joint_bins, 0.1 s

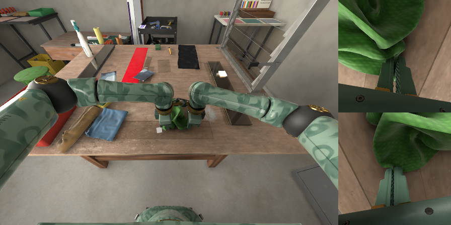R joints 80 29 -83 97 105 -103 13, 498 -98 19, -1 7 -100, 100 -6 -1, 2. L joints 95 14 -103 88 109 -85 12, 497 10 20, 1 -7 -100, -100 -3 -1, 6. Torso joints 247. Base. Head 0 50. Camera 182 0 496, 64 0 -77, 0 -100 0

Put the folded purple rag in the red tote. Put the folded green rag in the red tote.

128 127 128 127 128 128 127 0 128 128 128 128 128 128 128 16 128 128 128 128 128 128
